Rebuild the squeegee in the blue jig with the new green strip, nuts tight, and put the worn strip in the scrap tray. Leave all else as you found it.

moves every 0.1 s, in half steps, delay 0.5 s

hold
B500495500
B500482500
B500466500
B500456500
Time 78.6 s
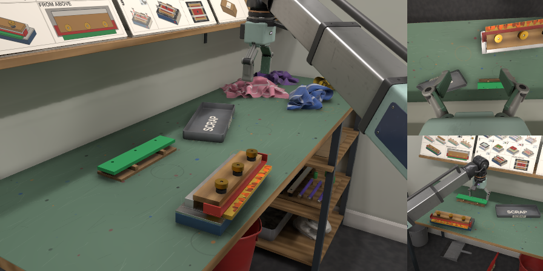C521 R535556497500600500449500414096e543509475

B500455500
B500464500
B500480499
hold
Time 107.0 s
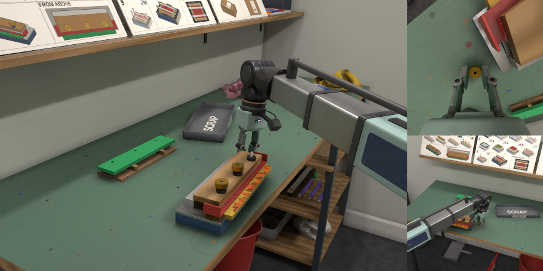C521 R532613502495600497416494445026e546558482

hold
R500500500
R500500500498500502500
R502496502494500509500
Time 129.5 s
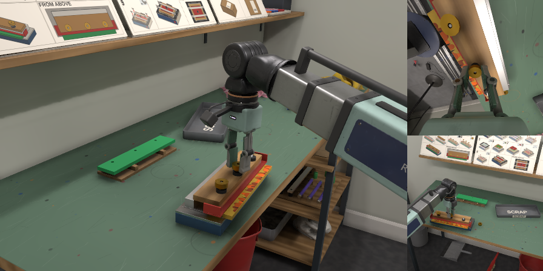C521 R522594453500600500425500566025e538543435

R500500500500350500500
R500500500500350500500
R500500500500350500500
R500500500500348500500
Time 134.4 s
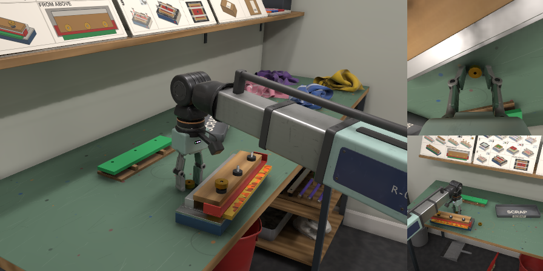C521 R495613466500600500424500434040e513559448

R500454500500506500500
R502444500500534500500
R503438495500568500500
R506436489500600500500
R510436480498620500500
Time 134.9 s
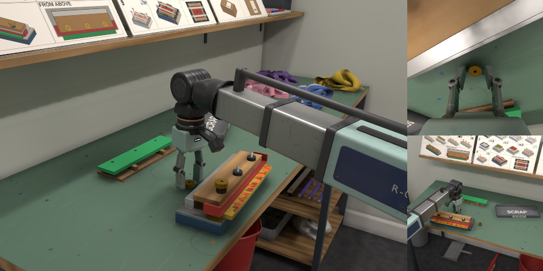C521 R495611466500600500425500434040e513558448

R516442470498628500500
R521450461498632500500
R523462453500634500500
R526470446500634500500
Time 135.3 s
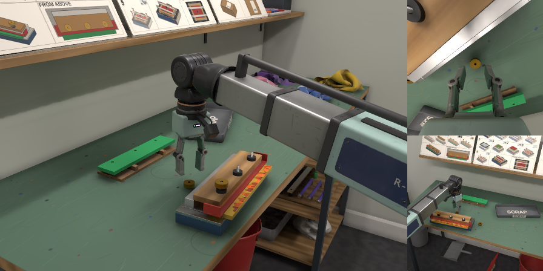C521 R496602466500600500411500455040e513550448

R531480439500634500500
R535486432500632500500
R540494425498632500500
R539498421498632500500
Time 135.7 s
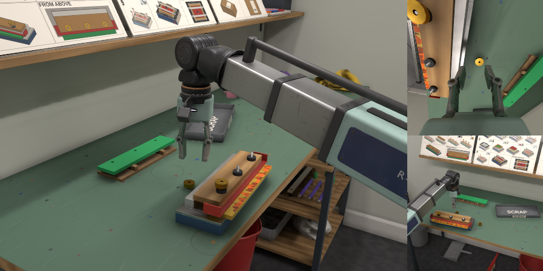C521 R498593461500600500402500518040e515541444

R540500423498628500500
R536500427500618500500
R529502443500594500500
R521500461500566500500
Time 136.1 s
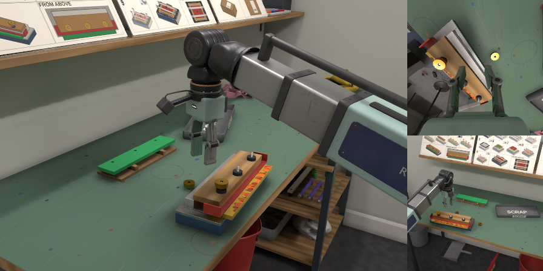C521 R504588449500600501453499588040e521538434

R510500480498538500500
R504500491
hold
hold
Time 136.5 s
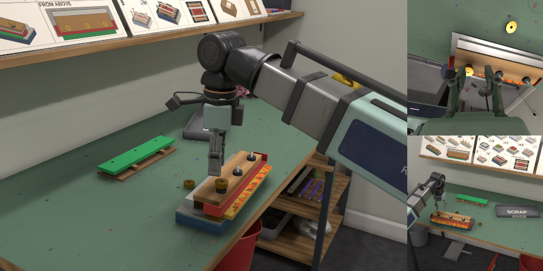C521 R510588436500600500524500597040e528538422

hold
hold
hold
R500512500
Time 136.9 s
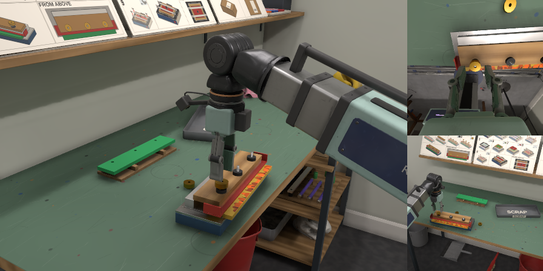C521 R512588433499600500546500589040e531539417

R500524500
R500534500
R500534500
R500524500
R500512500
hold
R500502500
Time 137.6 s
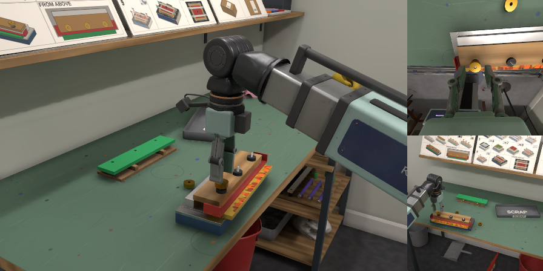C521 R512589433500600500545500589040e531540417

R500502500500500500481
hold
hold
hold
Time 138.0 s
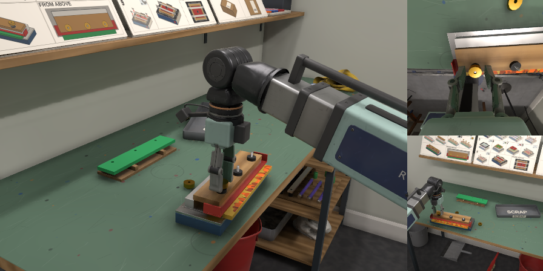C521 R512595433500600500545500589040e531544417

hold
hold
R500500500500500500493
R500500500500500500504
hold
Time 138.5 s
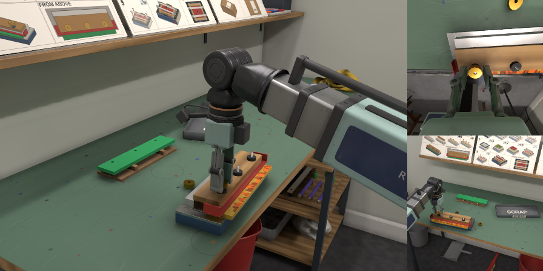C521 R512595433500600500545500589027e531544417

hold
hold
hold
R500500500500470500500
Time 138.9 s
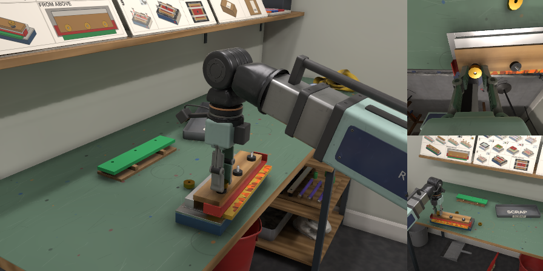C521 R512595433500600500545500589027e531544417

R500500500500438500500
R500500500502398500500
R500500500502374500500
R500500500502358500500
R500500500500354500500
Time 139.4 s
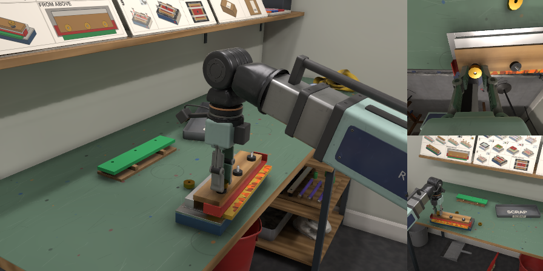C521 R512595433500600500545500589027e531544417

R500500500500352500500
R500500500500352500500
R500500500500350500500
R500500500500350500500
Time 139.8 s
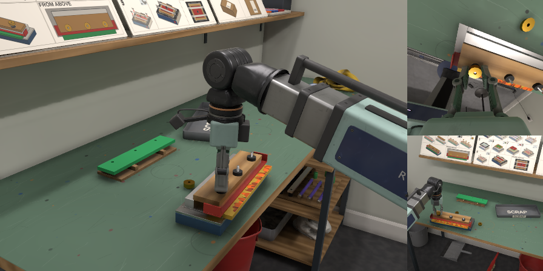C521 R512595433500600500508500600027e531544417

R500500500500350500500
R500500500500352500500
R500500500500352500500
R500500500500352500500
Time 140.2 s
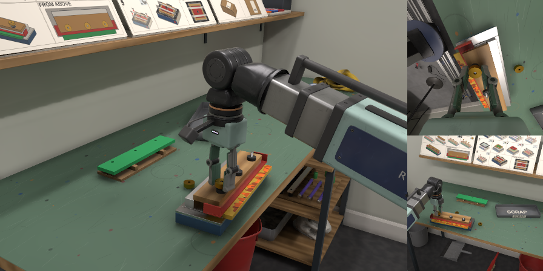C521 R512595433500600500429500571027e531544417

R500500500500350500500
R500500500500350500500
R500500500500352500500
R500500500500352500500
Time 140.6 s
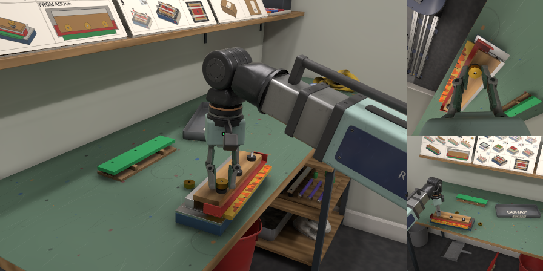C521 R513595433500600500402500479027e531544417

R500500500500352500500
R500500500500350500500
R500500500500350500500
R500500500500350500500
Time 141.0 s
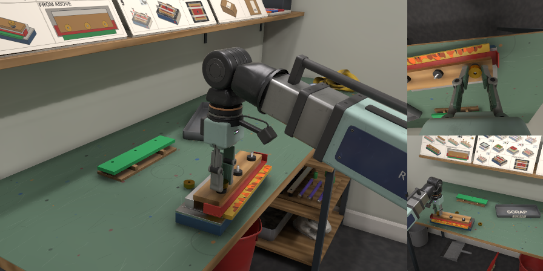C521 R513595433500600500445500417027e531544417

R500500498500352500500
R500500498500352500500
R500500498500352500500
R500500500500354500500
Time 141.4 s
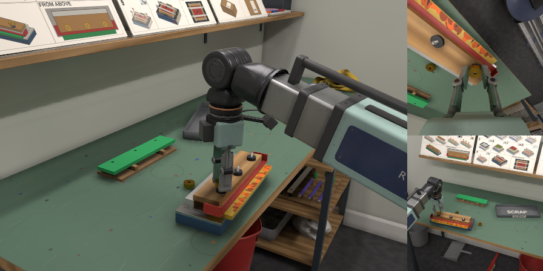C521 R513595433500600500539500408027e531544417

R500500500500370500500
R500500500500394500500
R500500498500432500500
hold
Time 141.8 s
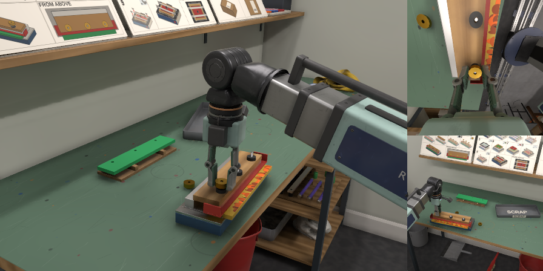C521 R513595433500600500596500472027e531544417

hold
hold
hold
R500500500500550500510
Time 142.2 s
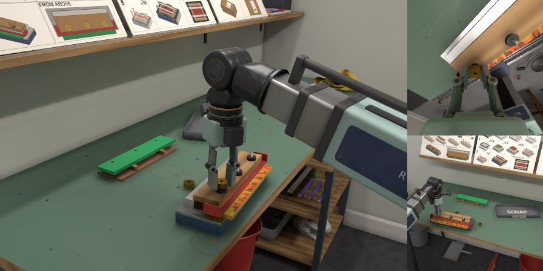C521 R512595433500600500591500542027e531544417

R500500500500600500500
R500500500500636500500
R500500498498646500500
R500500500500650500500
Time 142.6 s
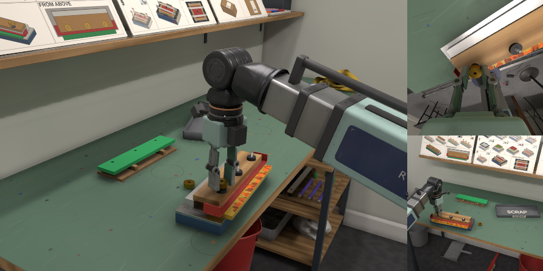C521 R512595433500600500580500560027e531544417

R500500500500650500500
R500500500500650500500
R500500500500650500500
R500500500500650500500
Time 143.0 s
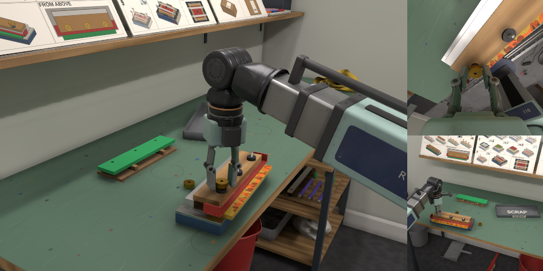C521 R512595433500600500595500530032e531544417

R500500500500650500500
R500500500500650500500
R500500500500650500500
R500500500500650500500
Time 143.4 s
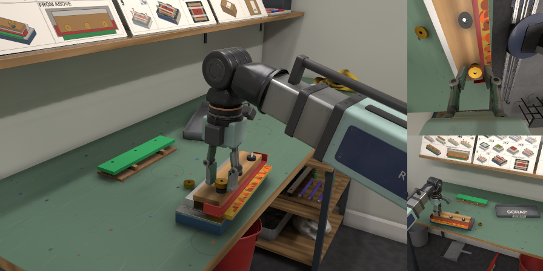C521 R512595433500600500577500436037e531544417

R500500500500650500500
R500500500500650500500
R500500500500650502500
R500500500500650502500
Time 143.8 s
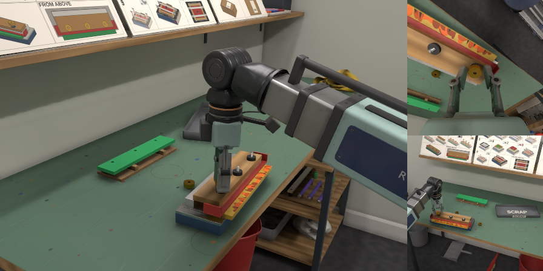C521 R512595433500600500499500400037e531544417

R500500500500650500500
R500500500500650500500
R500500500500650500500
R500500500500650500500
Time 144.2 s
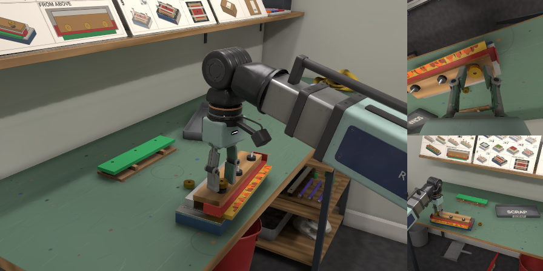C521 R513595433500600500422500438037e531544417

R500500500500642500500
R500500500500602500500
R500500500500546502484
R500500500500470502500
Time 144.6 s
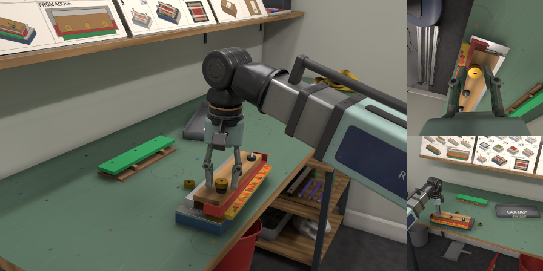C521 R512595433500600500402500522037e531544417

R500500500500408500500
R500500500500368500500
R500500500500354500500
R500500500500350500493
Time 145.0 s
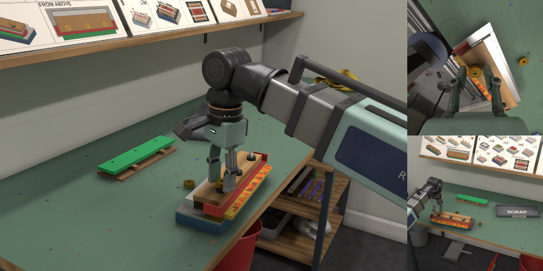C521 R513595433500600500449500586037e531544417

R500500500500350500504
R500500500500350500500
R500500500500350500500
R500500500500350500500
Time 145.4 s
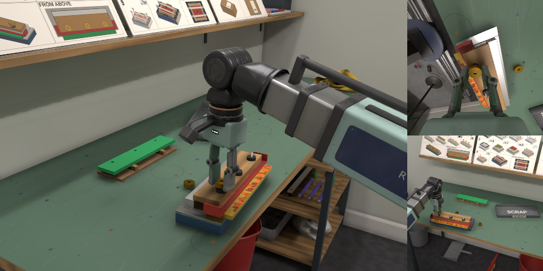C521 R512595433500600500429500570027e531544417

R500500500500350500500
R500500500502350500500
R498500500502348500500
R498500500502348500500
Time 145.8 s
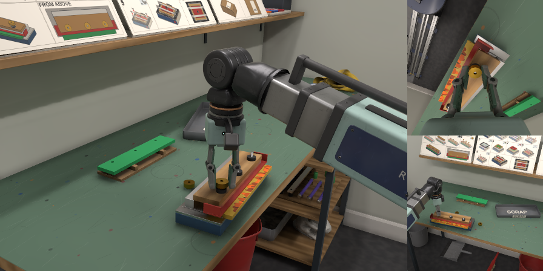C521 R513595433500600500401500489027e531544417

R498500500500350500500
R498500500500350500500
R500500500500350500500
R500500500500350500500
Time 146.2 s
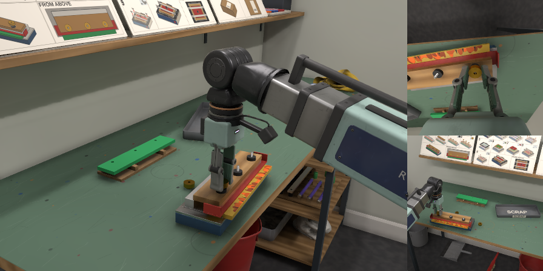C521 R513595433500600500455500411027e531544417

R500500500500350500500
R500500498500350500500
R500500498500350500500
R500500498500350500500
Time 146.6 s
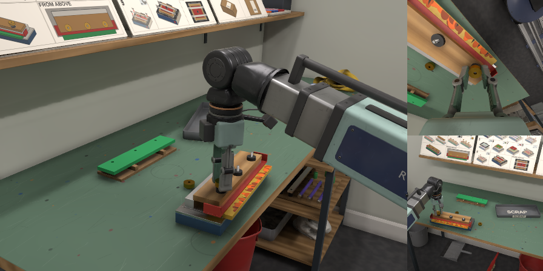C521 R513595433500600500542500409027e531544417

R500500500500358500500
R500500500500398500500
R500500500500446500500
hold
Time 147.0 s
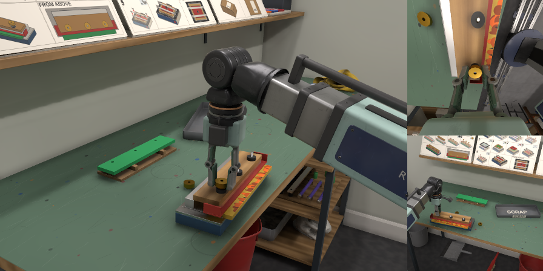C521 R513594433500600500597500475027e531544417

hold
hold
hold
R500500500500548500510
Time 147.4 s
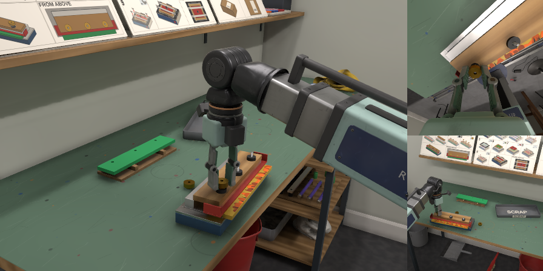C521 R512594433500600500585500553027e531544417

R500500500500598500500
R500500500500636500500
R500500500500646500500
R500500500500650500500
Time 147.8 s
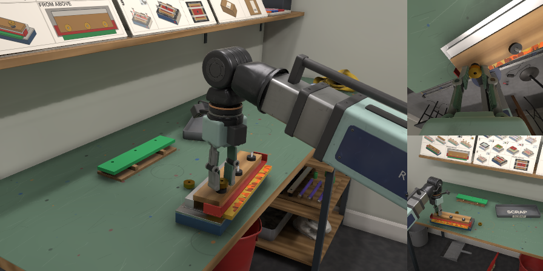C521 R512594433500600500580500560027e531544417

R500500500500650500500
R500500500500650500500
R500500500500650500500
R500500500500650500500
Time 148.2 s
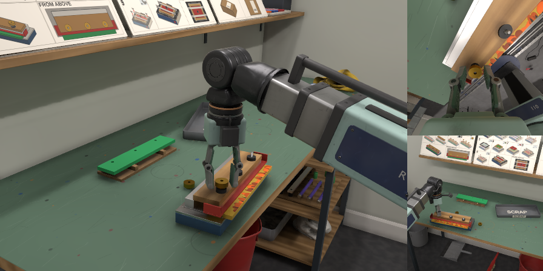C521 R513594433500600500600500509037e531544417

R500500500500650500500
R500500500500650500500
R500500500500650500500
R500500500500650500500
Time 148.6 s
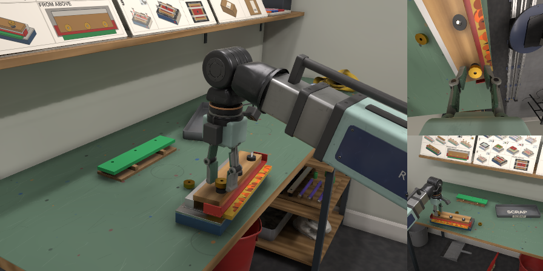C521 R513594433500600500570500428037e531544417

R500500500500650500500
R500500500500650500500
R500500500500650500500
R500500500500650500500
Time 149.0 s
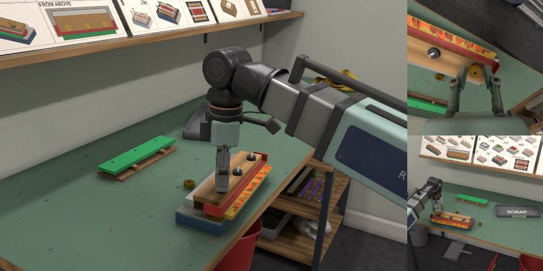C521 R513594433500600500488500401037e531544417

R500500500500650500500
R500500500500650502500
R500500500500650502500
R500500500500650502500
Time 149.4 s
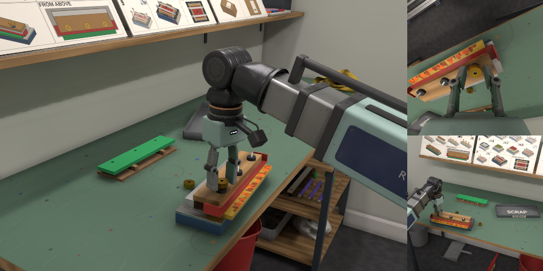C521 R513594433500600500415500447037e531544417

R500500500500642500500
R500500500500602500500
R500500500500546500484
R500500500500470500500
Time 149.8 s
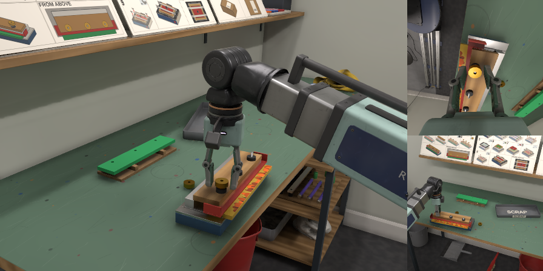C521 R513594433500600500402500522037e531544417

R500500500500408500500
R500500500500368500500
R500500500500354500500
R500500500500350500500
